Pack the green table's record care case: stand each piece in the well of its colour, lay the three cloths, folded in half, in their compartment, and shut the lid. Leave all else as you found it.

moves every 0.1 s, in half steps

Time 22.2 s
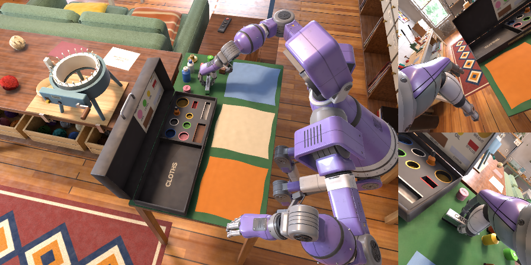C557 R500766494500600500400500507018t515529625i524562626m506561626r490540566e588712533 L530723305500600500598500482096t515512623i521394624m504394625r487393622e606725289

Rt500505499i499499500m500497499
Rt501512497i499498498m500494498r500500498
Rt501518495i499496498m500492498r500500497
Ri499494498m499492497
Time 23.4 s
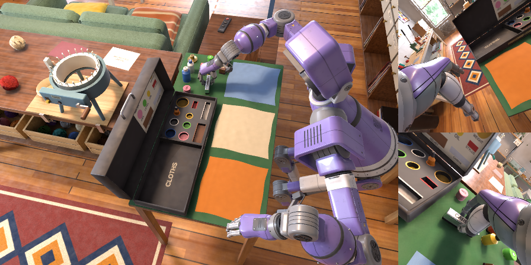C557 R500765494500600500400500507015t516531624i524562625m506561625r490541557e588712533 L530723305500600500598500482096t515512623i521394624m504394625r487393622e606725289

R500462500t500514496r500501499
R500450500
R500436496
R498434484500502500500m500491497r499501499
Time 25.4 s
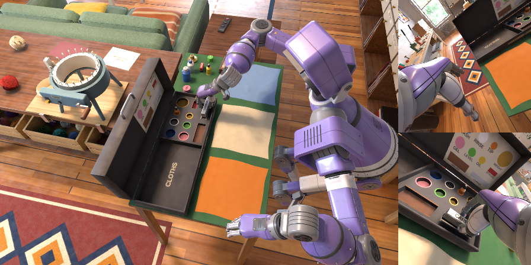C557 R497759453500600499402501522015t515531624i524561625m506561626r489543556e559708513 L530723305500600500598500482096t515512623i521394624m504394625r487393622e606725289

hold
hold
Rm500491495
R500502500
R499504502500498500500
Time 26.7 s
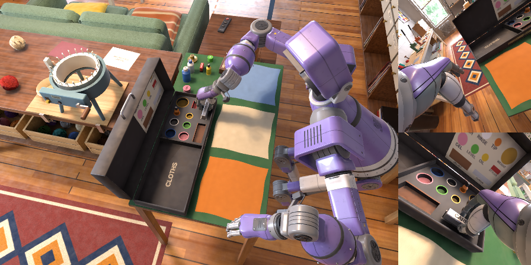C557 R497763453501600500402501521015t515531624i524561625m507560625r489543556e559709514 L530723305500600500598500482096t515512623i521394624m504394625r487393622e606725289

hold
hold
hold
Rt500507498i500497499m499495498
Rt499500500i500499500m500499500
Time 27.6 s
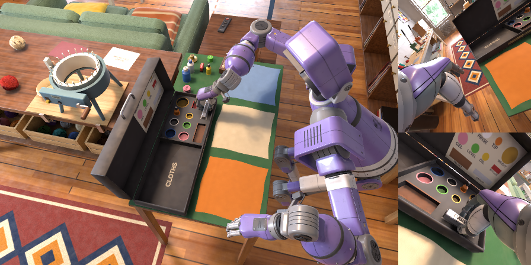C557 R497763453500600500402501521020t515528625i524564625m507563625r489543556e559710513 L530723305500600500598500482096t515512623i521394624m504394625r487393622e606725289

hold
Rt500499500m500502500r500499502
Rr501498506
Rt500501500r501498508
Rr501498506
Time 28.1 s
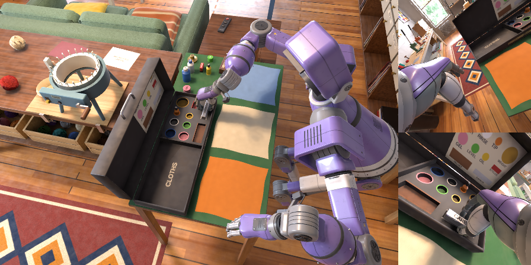C557 R497763453500600500402501521024t515527625i524565625m507565625r490541561e559710513 L530723305500600500598500482096t515512623i521394624m504394625r487393622e606725289

Rr500499505
Rr500500503
R500496500
R500486500
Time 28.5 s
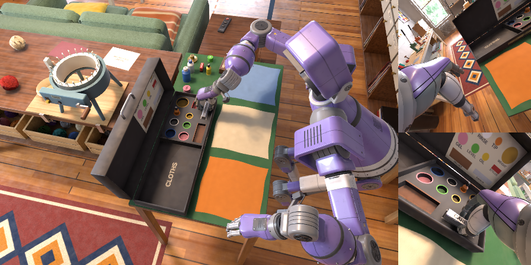C557 R497763453501600500402501521023t515528625i524565625m507565625r490540566e559710513 L530723305500600500598500482096t515512623i521394624m504394625r487393622e606725289

R500476500
R500468500
R500474500
R498486499
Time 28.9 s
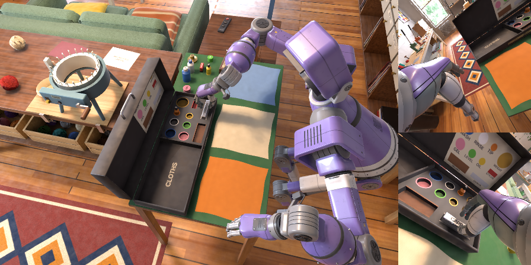C557 R497758453500600499402500521023t515528625i524565625m507565625r490540566e559707514 L530723305500600500598500482096t515512623i521394624m504394625r487393622e606725289

hold
R500500500
hold
R507490510t500495500i500505500m500505500
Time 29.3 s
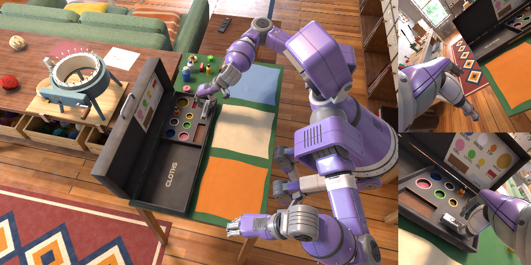C557 R497757453501600500402501521023t515528625i524565625m507565625r490540566e559707513 L530723305500600500598500482096t515512623i521394624m504394625r487393622e606725289

R515474526502502501500t500490500i500511500m500511500
R524466550502504501500t500489500i500512500m500512500
R531468573500506500500i500508500
R536478588500506500500
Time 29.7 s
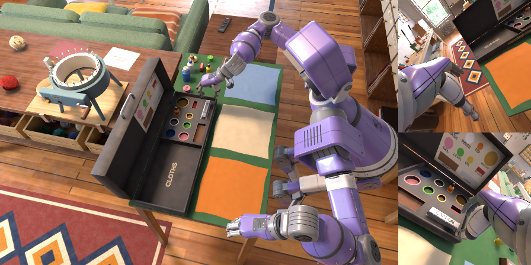C557 R502751465500600500403500524046t515517625i524577625m507578625r490540566e567704520 L530723305500600500598500482096t515512623i521394624m504394625r487393622e606725289

R536490592500506500500
R534498591500504500500
R533502593500504500500
R534500596500506500500
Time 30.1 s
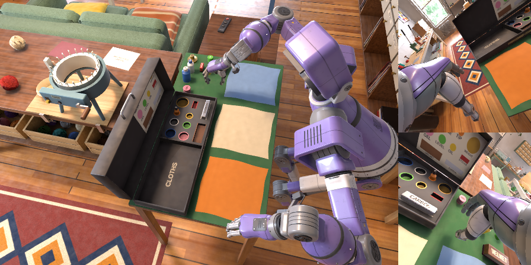C557 R509750484499600500404499527047t515516625i524578625m507578625r490540566e584706531 L530723305500600500598500482096t515512623i521394624m504394625r487393622e606725289

R534500596501506498500
R533500595501506498500
R533500595500506500500
R533500593500506500500
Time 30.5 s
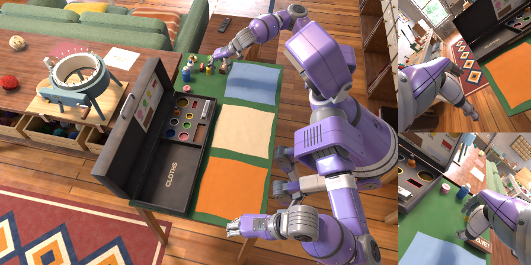C557 R516750504499600500405499531047t515516625i524578625m507578625r490540566e601708537 L530723305500600500598500482096t515512623i521394624m504394625r487393622e606725289

R533502593500506500500
R530508590500506500500
R524518580
R515528566
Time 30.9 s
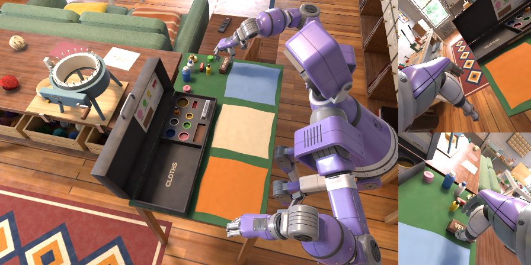C557 R522752522499600500406499534047t515516625i524578625m507578625r490540566e615710539 L530723305500600500598500482096t515512623i521394624m504394625r487393622e606725289

R507536549
R503536534
R501528522
R501516513500502500500
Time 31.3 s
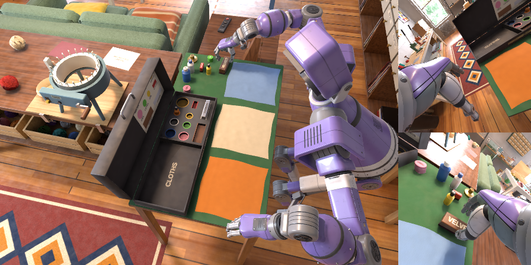C557 R523759529500600500406500534047t515516625i524578625m507578625r490540566e619711539 L530723305500600500598500482096t515512623i521394624m504394625r487393622e606725289

R500508504
hold
hold
R500500500
R500506500
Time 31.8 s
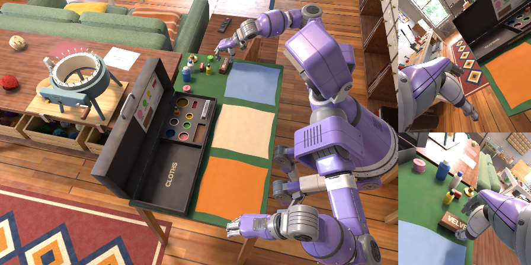C557 R523760529500600500406500535047t515516625i524578625m507578625r490540566e619711539 L530723305500600500598500482096t515512623i521394624m504394625r487393622e606725289

R500516500
R500524500
R497528501
R498526499501498498500
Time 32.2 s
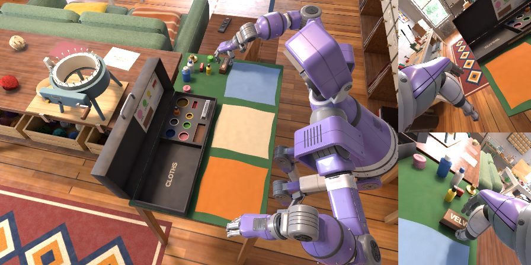C557 R522765529500600500406500535047t515516625i524578625m507578625r490540566e619711539 L530723305500600500598500482096t515512623i521394624m504394625r487393622e606725289

R500520500
R500512500500500500500
hold
R500502500
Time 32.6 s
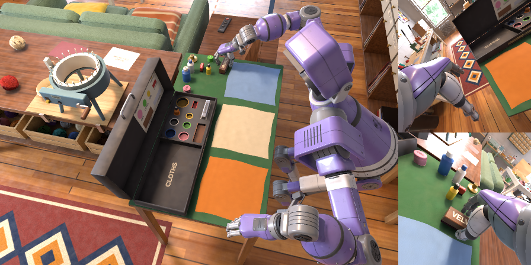C557 R522767529500600500406500534047t515516625i524578625m507578625r490540566e618712539 L530723305500600500598500482096t515512623i521394624m504394625r487393622e606725289

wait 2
Rt500507500i500495500m499495500
hold
Ri500495500m500495500
Rt500505500i500495500m500495500
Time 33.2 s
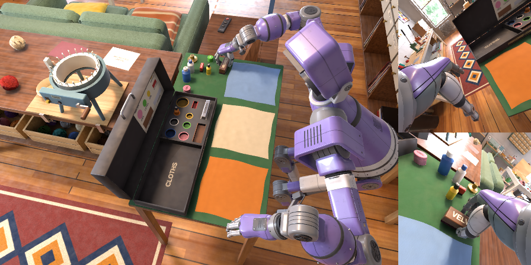C557 R522767529500600500406500534036t515522625i524573625m506573625r490540566e618712539 L530723305500600500598500482096t515512623i521394624m504394625r487393622e606725289

Rt500505500i500495500m500495500
Rt500505500i500495500m500495500
Rt500502499i500499500m500499500
Rt500509498i499496499m500497499r500500499
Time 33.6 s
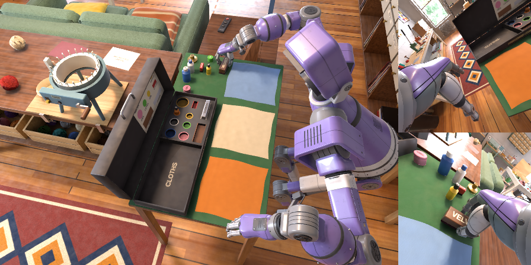C557 R522767529500600500406500534032t515524625i524570626m506570626r490540566e618712539 L530723305500600500598500482096t515512623i521394624m504394625r487393622e606725289

Rt501516496i499494498m500495498r500500497
Rt501519495i499491498m500492497
Rr500500497
Ri499490498m499491497r500500497
hold
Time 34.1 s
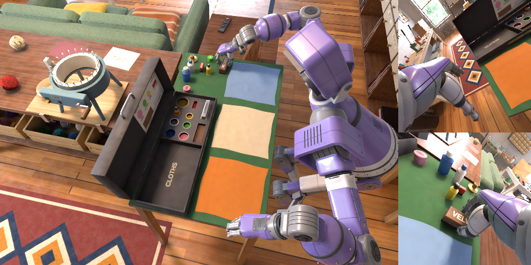C557 R522767529500600500406500534029t515526624i524569626m506570625r490540562e618712539 L530723305500600500598500482096t515512623i521394624m504394625r487393622e606725289

Rt502518495r500500497
hold
R500494500r500501497
R500482500
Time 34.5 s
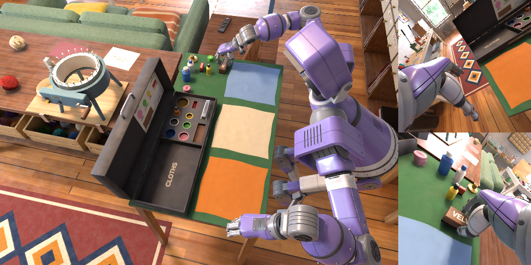C557 R522766529500600500406500534029t515526624i524569626m506570625r490541558e618712539 L530723305500600500598500482096t515512623i521394624m504394625r487393622e606725289

R500466500
R500454500r500501498
R500440500
R499426497
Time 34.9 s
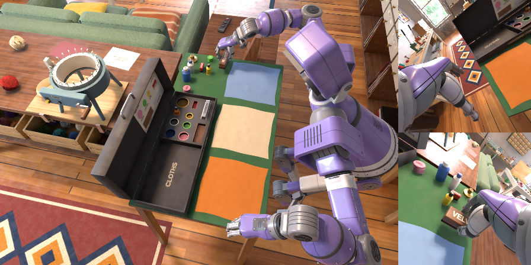C557 R522756529500600500406500535029t515526624i524569626m506570625r490542556e619711539 L530723305500600500598500482096t515512623i521394624m504394625r487393622e606725289

R494428480
R483444449500498500500e465484500 Le498500499
R475466423e451482498
R472484414500498500500
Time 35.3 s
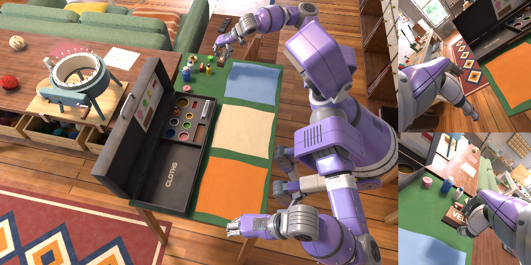C557 R519745517500600500406500534029t515526624i524569626m506570625r490542556e613708539 L530723305500600500598500482096t515512623i521394624m504394625r487393622e606725289

R471498407500496500500
R470500404500496500500
R471500407
R470500408500498500500e424486480
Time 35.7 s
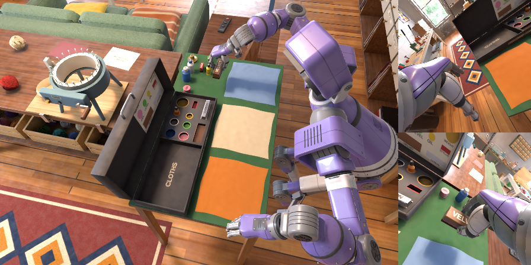C557 R513745498500600500405500532029t515526624i524569626m506570625r490542556e598706536 L530723305500600500598500482096t515512623i521394624m504394625r487393622e606725289

R471500407500496500500e424484475
R471500407500496500500e419486466
R471500407e420486463
R469500406499496502500
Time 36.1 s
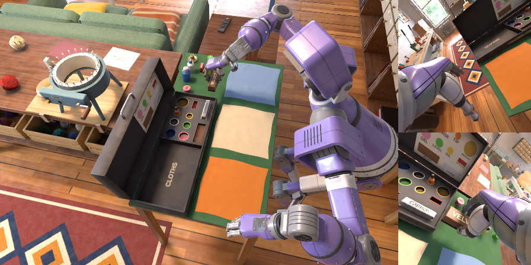C557 R506745478500600500404500530029t515526624i524569626m506570625r490542556e581703530 L530723305500600500598500482096t515512623i521394624m504394625r487393622e606725289

R469500406
R470500404500496500500
R470498404
R472500405500496500500
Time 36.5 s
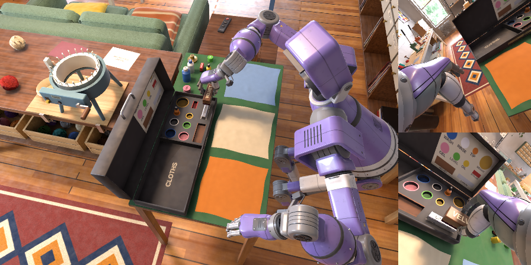C557 R500745458500600500404500527029t515526624i524569626m506570625r490542556e565701518 L530723305500600500598500482096t515512623i521394624m504394625r487393622e606725289

R472500405
R471500407499498502500
R471500407499498502500e446488424
R471500407500496500500
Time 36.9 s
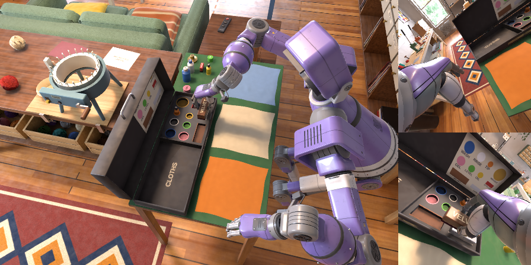C557 R494746438500600500403500525029t515526624i524569626m506570625r490542556e552700503 L530723305500600500598500482096t515512623i521394624m504394625r487393622e606725289

R472502409500496500500
R476510420
R482524437499498502500
R487542464
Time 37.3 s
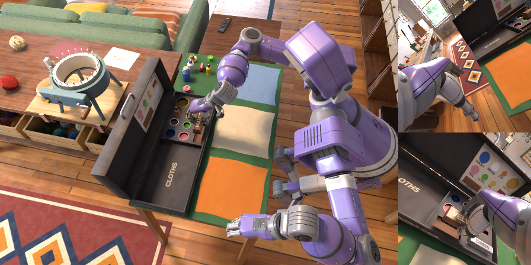C557 R490749423500600501403500524029t515526624i524569626m506570625r490542556e544700488 L530723304500600500598500482096t515512623i521394624m504394625r487393622e606725289

R494550484
R497548497
R501538498
R501530498
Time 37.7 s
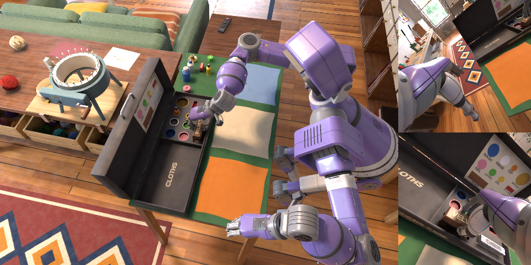C557 R489758422500600500403500524029t515526624i524569626m506570625r490542556e543705486 L530723305500600500598500482096t515512623i521394624m504394625r487393622e606725289

R500518500
hold
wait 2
R500500500
R500502500
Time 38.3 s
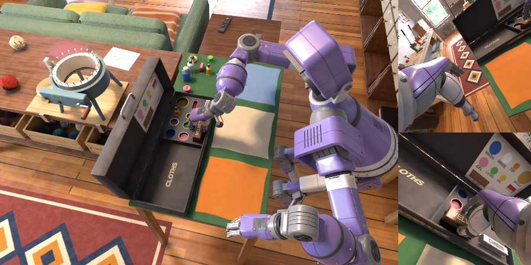C557 R489760422500600500403500524029t515526624i524569626m506570625r490542556e543707486 L530723305500600500598500482096t515512623i521394624m504394625r487393622e606725289

R500504500
R500506500
R500508500
R500510500
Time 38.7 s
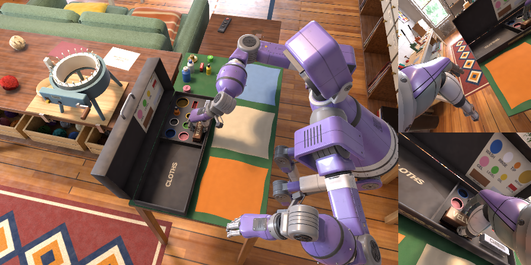C557 R489761422500600500403500524029t515526624i524569626m506570625r490542556e543707486 L530723305500600500598500482096t515512623i521394624m504394625r487393622e606725289

R500508500
R500508500
R500508500
hold
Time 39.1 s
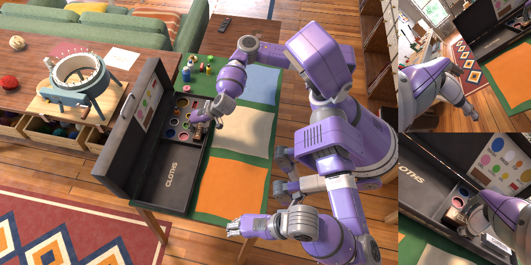C557 R489763422500600500403500524029t515526624i524569626m506570625r490542556e543708486 L530723305500600500598500482096t515512623i521394624m504394625r487393622e606725289

hold
hold
Rt501509498i499495499m500496499
Rt500499500i500499500m500499500
Ri500501500m500501500
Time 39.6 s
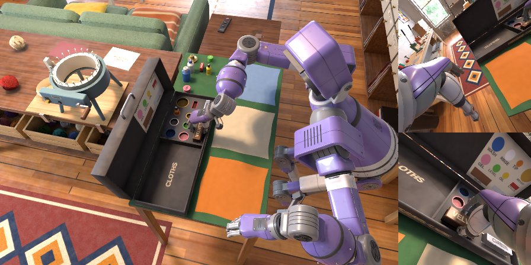C557 R489763422500600500403500524030t515525624i524570626m506570625r490542556e543708486 L530723305500600500598500482096t515512623i521394624m504394625r487393622e606725289

Rt500498500i500502500m500502500
Rt500498500i500502500m500502500
hold
Ri500501500
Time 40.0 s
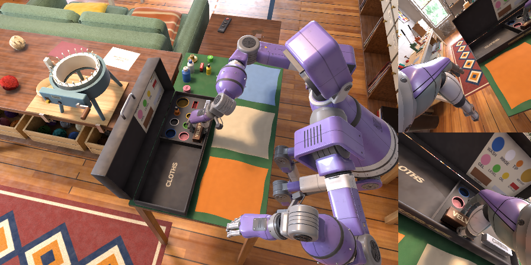C557 R489763422500600500403500524033t515524624i524572626m506573626r490542556e543708486 L530723305500600500598500482096t515512623i521394624m504394625r487393622e606725289

Rt500497500
hold
hold
hold
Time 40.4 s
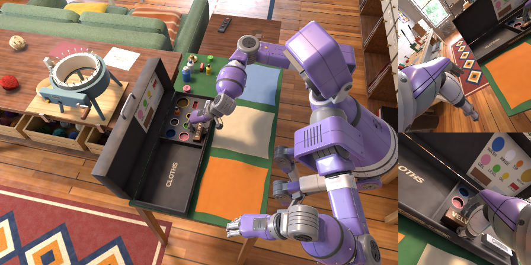C557 R489763422500600500403500524034t516523624i524573626m506573626r490542556e543708486 L530723305500600500598500482096t515512623i521394624m504394625r487393622e606725289

R500484500t500495501i500502500m500501500
R497466501t500488500i500506500m500506500r500499504
R495444502r500499505
R492434509t500495500r500499505
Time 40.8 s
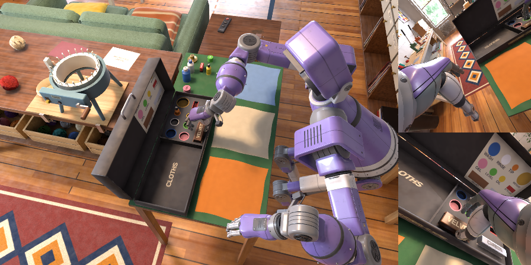C557 R488757422500600500403500524048t515514625i524578626m506577626r490541559e543705486 L530723305500600500598500482096t515512623i521394624m504394625r487393622e606725289

R488442538r500499506
R483460569t500502500r500499505
R478480589
R479492593
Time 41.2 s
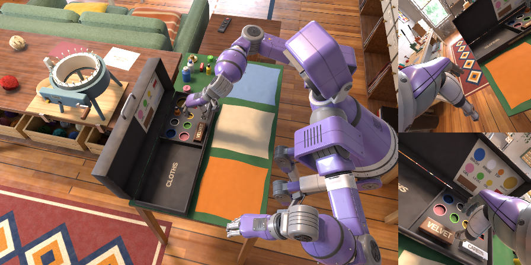C557 R485748434500600500403500524050t515514625i524579626m506578626r490540565e547701494 L530723305500600500598500482096t515512623i521394624m504394625r487393622e606725289

R480500596r500500501
R482502597
R481500599
R479500598
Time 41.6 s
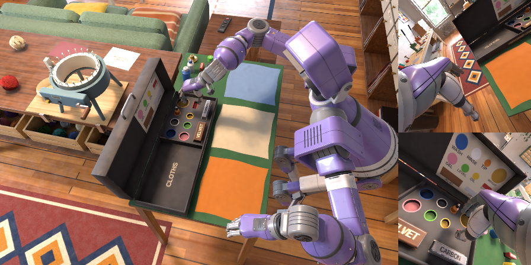C557 R481748454500600500403500524049t515515624i524579626m506578626r490540566e554702507 L530723305500600500598500482096t515512623i521394624m504394625r487393622e606725289

R481500594
R481500594499500497500
R481500594
R480504596500500500500
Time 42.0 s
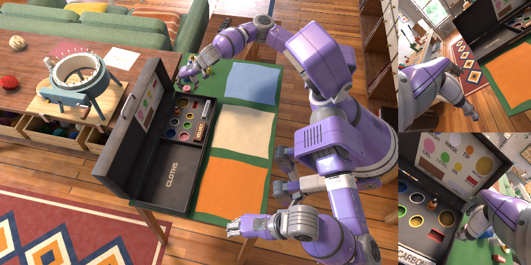C557 R477748474501600500403501523049t515515624i524579626m506578626r490540566e561704515 L530723305500600500598500482096t515512623i521394624m504394625r487393622e606725289

R484516582
R487530564
R493542536
R498548514
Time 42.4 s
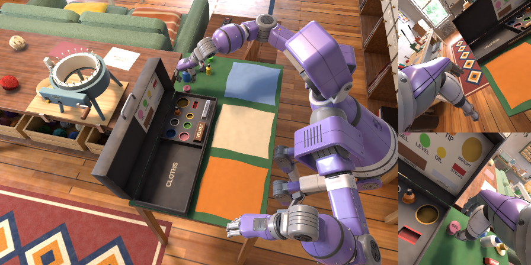C557 R474753488500600500403500523049t515515624i524579626m506578626r490540566e565707519 L530723305500600500598500482096t515512623i521394624m504394625r487393622e606725289

R499540502
R501530498
R500516500
hold
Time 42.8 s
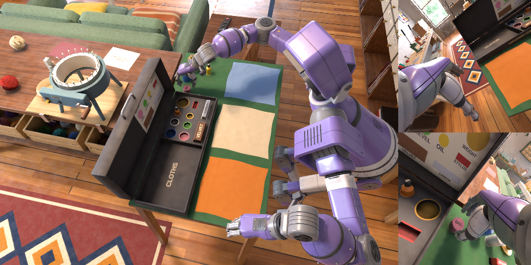C557 R474760488500600500403500523049t515515624i524579626m506578626r490540566e565710519 L530723305500600500598500482096t515512623i521394624m504394625r487393622e606725289

hold
hold
R498510499
R498522499
R498530499500498500500
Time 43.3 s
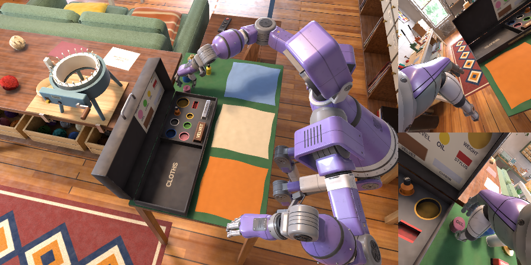C557 R474762488500600500403500523049t515515624i524579626m506578626r490540566e564711519 L530723305500600500598500482096t515512623i521394624m504394625r487393622e606725289

R498528499
R498524499
R498518499
hold
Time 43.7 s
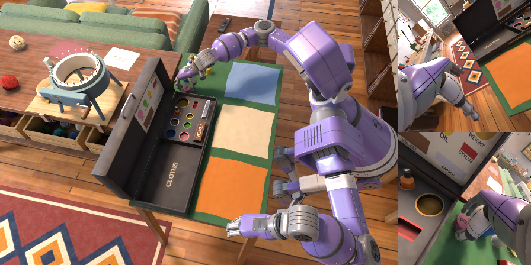C557 R474767488500600500403500523049t515515624i524579626m506578626r490540566e564714518 L530723305500600500598500482096t515512623i521394624m504394625r487393622e606725289

R500502500
hold
hold
Rt500505500i500494500m500494500
hold
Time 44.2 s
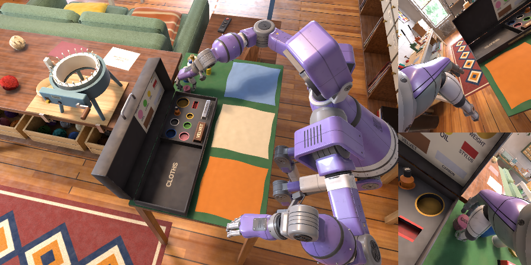C557 R474767488500600500403500523045t516516624i524576626m506576626r490540566e564714518 L530723305500600500598500482096t515512623i521394624m504394625r487393622e606725289

Ri500494500
Rt499504500i500493500m500494500
Rt499504500i500493500m500494500
Rt500504500i500493500m500494500
